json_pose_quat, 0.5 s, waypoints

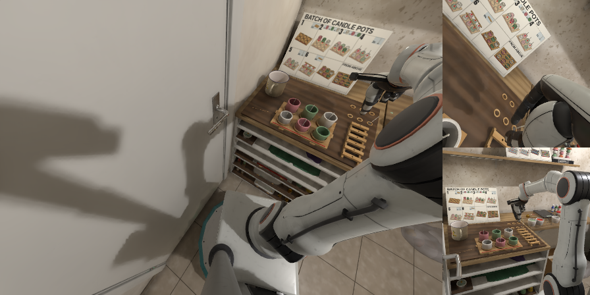R 590 -328 129, -2 -26 -97, 92 -38 8, 3, tips 21 49 177, 22 85 179, 9 62 105, -14 57 94, -30 55 85. Camera 7 170 578, 50 11 -86, 21 -98 0
{"arm": {"position": [0.590, -0.328, 0.129], "rotation": [0.102, 0.825, 0.549, -0.082], "gripper": 0.003, "thumb": [0.021, 0.049, 0.177], "index": [0.022, 0.085, 0.179], "middle": [0.009, 0.062, 0.105], "ring": [-0.014, 0.057, 0.094], "little": [-0.030, 0.055, 0.085]}}

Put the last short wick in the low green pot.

{"arm": {"position": [0.623, -0.437, 0.109], "rotation": [0.105, 0.827, 0.545, -0.084], "ring": [-0.014, 0.057, 0.093]}}
